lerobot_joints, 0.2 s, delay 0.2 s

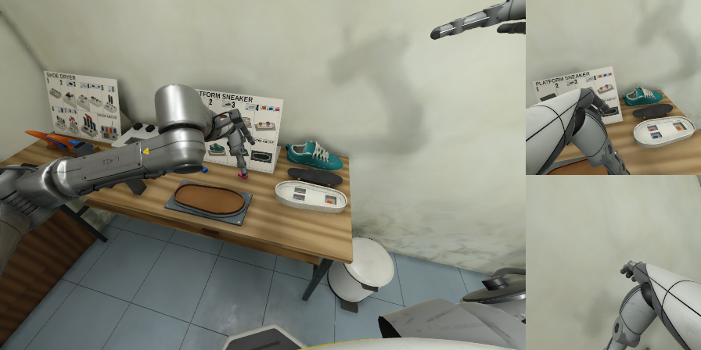R joints 10 83 50 132 -125 96 -58, 474 -456 564, 93 22 -30, 24 -97 4, 104, tips 6 -36 120, 25 142 112, 7 142 113, -12 141 110. L joints 67 37 -59 127 48 -77 89, 549 -79 269, -13 -38 -91, -95 30 1, 74, tips 9 10 133, 16 -112 134, 7 -47 80, -11 -44 71. Torso joints 713. Base. Camera 132 -20 632, 67 -15 -73, -23 -97 0
{"right_j1.pos": 9.6, "right_j2.pos": 82.6, "right_j3.pos": 50.1, "right_j4.pos": 132.5, "right_j5.pos": -125.0, "right_j6.pos": 96.2, "right_j7.pos": -57.8, "right_grip.pos": 100, "right_thumb_x.pos": 5.8, "right_thumb_y.pos": -35.6, "right_thumb_z.pos": 119.5, "right_index_x.pos": 25.0, "right_index_y.pos": 142.1, "right_index_z.pos": 112.2, "right_middle_x.pos": 6.7, "right_middle_y.pos": 142.1, "right_middle_z.pos": 112.7, "right_ring_x.pos": -11.5, "right_ring_y.pos": 141.2, "right_ring_z.pos": 110.2, "left_j1.pos": 67.1, "left_j2.pos": 36.5, "left_j3.pos": -58.7, "left_j4.pos": 126.8, "left_j5.pos": 48.3, "left_j6.pos": -77.4, "left_j7.pos": 89.3, "left_grip.pos": 71, "left_thumb_x.pos": 8.7, "left_thumb_y.pos": 10.5, "left_thumb_z.pos": 132.9, "left_index_x.pos": 16.3, "left_index_y.pos": -112.1, "left_index_z.pos": 134.3, "left_middle_x.pos": 6.6, "left_middle_y.pos": -47.1, "left_middle_z.pos": 80.5, "left_ring_x.pos": -10.8, "left_ring_y.pos": -43.6, "left_ring_z.pos": 71.1, "t1.pos": 712.7, "forward.pos": 0.0, "left.pos": 0.0, "turn_left.pos": 0.0}

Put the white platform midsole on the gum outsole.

{"right_j1.pos": 9.6, "right_j2.pos": 83.2, "right_j3.pos": 48.3, "right_j4.pos": 132.1, "right_j5.pos": -125.1, "right_j6.pos": 95.3, "right_j7.pos": -58.1, "right_grip.pos": 100, "right_thumb_x.pos": 5.7, "right_thumb_y.pos": -36.7, "right_thumb_z.pos": 116.5, "right_index_x.pos": 25.0, "right_index_y.pos": 137.2, "right_index_z.pos": 117.0, "right_middle_x.pos": 6.7, "right_middle_y.pos": 137.4, "right_middle_z.pos": 117.4, "right_ring_x.pos": -11.6, "right_ring_y.pos": 138.2, "right_ring_z.pos": 113.2, "left_j1.pos": 66.3, "left_j2.pos": 37.8, "left_j3.pos": -58.3, "left_j4.pos": 126.7, "left_j5.pos": 48.7, "left_j6.pos": -76.3, "left_j7.pos": 88.0, "left_grip.pos": 64, "left_thumb_x.pos": 9.7, "left_thumb_y.pos": 3.5, "left_thumb_z.pos": 133.9, "left_index_x.pos": 16.3, "left_index_y.pos": -107.1, "left_index_z.pos": 135.3, "left_middle_x.pos": 6.6, "left_middle_y.pos": -47.1, "left_middle_z.pos": 80.3, "left_ring_x.pos": -10.8, "left_ring_y.pos": -43.5, "left_ring_z.pos": 71.2, "t1.pos": 712.7, "forward.pos": 0.0, "left.pos": -0.1, "turn_left.pos": 0.0}
